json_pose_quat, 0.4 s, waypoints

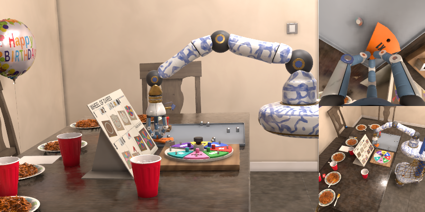R 671 10 803, 1 0 -100, -19 98 0, 8, tips 0 -12 146, 11 6 146, -10 6 146. Base. Camera 304 2194 1292, 16 -97 -16, -99 -15 -5
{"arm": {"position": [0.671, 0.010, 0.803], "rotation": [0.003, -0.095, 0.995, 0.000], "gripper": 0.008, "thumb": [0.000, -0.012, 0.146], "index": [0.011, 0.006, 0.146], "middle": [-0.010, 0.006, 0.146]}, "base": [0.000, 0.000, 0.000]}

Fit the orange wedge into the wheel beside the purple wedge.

{"arm": {"position": [0.659, 0.028, 0.872], "rotation": [-0.002, -0.069, 0.998, 0.002], "gripper": 0.000, "thumb": [0.000, 0.001, 0.139], "index": [-0.005, -0.003, 0.135], "middle": [0.007, -0.004, 0.135]}}
